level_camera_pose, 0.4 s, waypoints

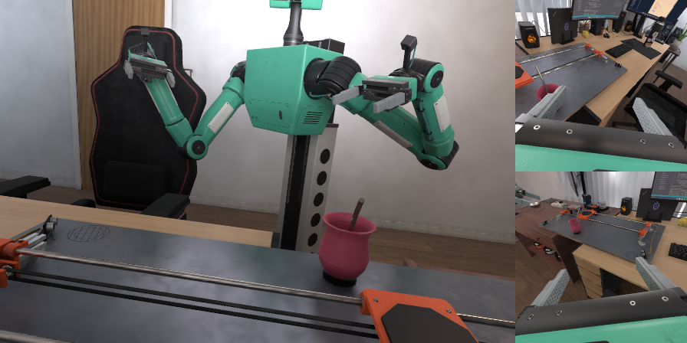R -317 -22 942, 44 38 -82, -86 -10 -51, 110. L 214 -6 669, -82 38 -43, -48 -7 87, 110. Camera 1061, 2 24 97, 100 -9 0
R421495486544538418414490449110 L554499417418538457452493587110

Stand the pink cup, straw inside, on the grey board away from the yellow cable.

L553500415419539456449492586110
